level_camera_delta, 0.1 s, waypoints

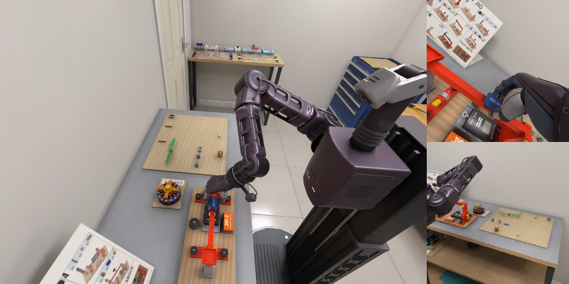R 27 582 355, -6 100 -6, -100 -6 8, 19, tips 11 24 104, 20 56 105, 6 56 105, -9 36 47, -18 35 43. Base. Camera 1614, 3 66 75, 100 -4 0

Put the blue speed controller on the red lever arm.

R500500498501499500486t502513496i499495499m500494499r501499500l501499500 B500500500
